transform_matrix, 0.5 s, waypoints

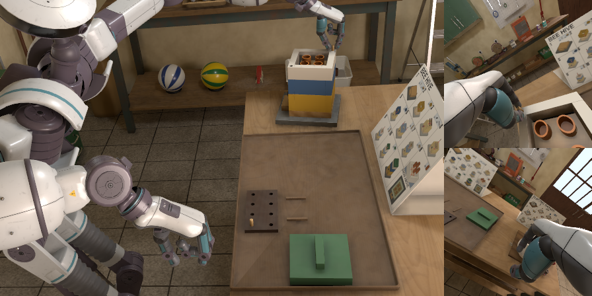R 396 -499 281, -1 0 -100, 99 -13 -1, 21, tips 21 29 153, 23 86 155, 9 55 93. L 905 505 247, 7 -3 -100, -100 5 -7, 0, tips 22 -44 152, 24 -72 155, 9 -56 79. Base. Camera 516 -1236 1054, -3 82 -57, 99 -4 -10
right matrix: 0.127 0.992 -0.008 0.396 0.992 -0.127 -0.003 -0.499 -0.004 -0.008 -1.000 0.281; gripper: 0.021; thumb: 0.021 0.029 0.153; index: 0.023 0.086 0.155; middle: 0.009 0.055 0.093
left matrix: -0.055 -0.996 0.071 0.905 -0.998 0.053 -0.026 0.505 0.022 -0.072 -0.997 0.247; gripper: 0.000; thumb: 0.022 -0.044 0.152; index: 0.024 -0.072 0.155; middle: 0.009 -0.056 0.079
base: 0.000 0.000 0.000

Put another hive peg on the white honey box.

right matrix: 0.127 0.992 -0.008 0.396 0.992 -0.127 -0.004 -0.499 -0.005 -0.008 -1.000 0.281
left matrix: -0.055 -0.996 0.071 0.905 -0.998 0.054 -0.026 0.505 0.022 -0.072 -0.997 0.247; gripper: 0.014; thumb: 0.022 -0.032 0.153; index: 0.024 -0.078 0.155; middle: 0.009 -0.056 0.087
